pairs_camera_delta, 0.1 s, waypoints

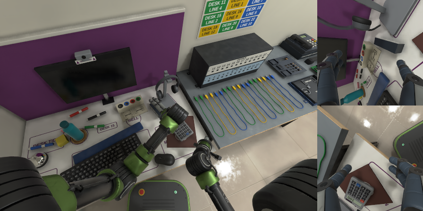R 230 239 782, 20 34 92, -45 87 -22, 87, tips 0 -52 145, 12 51 146, -12 51 147. L -8 26 850, -51 -30 81, 36 78 51, 126, tips 0 72 145, 12 -71 147, -12 -72 147. Base. Head 0 57. Camera 1597, 0 -54 -84

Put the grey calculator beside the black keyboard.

R: position x=+0 y=-1 z=+0 rotation rx=+0.3 ry=+0.0 rz=+0.3 grip=-1 thumb thumb_x=+0 thumb_y=+0 thumb_z=+0 index index_x=+0 index_y=+1 index_z=+0 middle middle_x=+0 middle_y=+0 middle_z=+0 | L: position x=+13 y=+18 z=-7 rotation rx=+1.9 ry=+4.9 rz=-19.0 thumb thumb_x=+0 thumb_y=+0 thumb_z=+0 index index_x=+0 index_y=+0 index_z=-1 middle middle_x=+0 middle_y=+0 middle_z=+0 | base forward=-1 left=+0 turn_left=+0.0 | head pan=+1.0 tilt=-0.5
